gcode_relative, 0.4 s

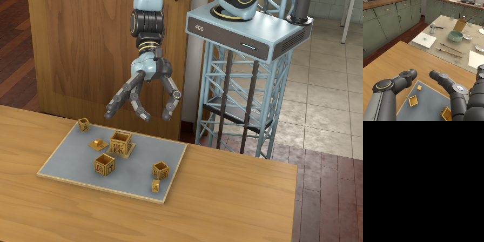R 653 154 268, 53 62 -59, 78 -63 4, 29, tips 0 -28 176, 30 124 157, 0 25 178, -30 124 157. Camera 1535 868 1005, -68 -48 -55, -62 78 7

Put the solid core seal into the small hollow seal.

G91 G1 X-0.2 Y-0.6 Z-67.8 A-7.7 B6.8 C-11.5 S30.0
